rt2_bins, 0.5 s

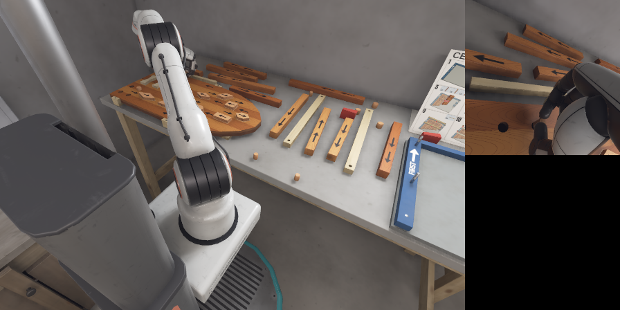R 576 537 911, 0 0 -100, 86 -51 0, 0, tips 25 51 155, 26 81 157, 9 63 90, -14 61 80, -31 59 72. Base. Camera -196 -256 1409, 60 41 -69, 55 -83 -1

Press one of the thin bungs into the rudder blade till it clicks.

0 128 128 124 128 128 128 254 128 128 128 128 128 128 128 128 128 128 128 128 128 128 128 128 128 128
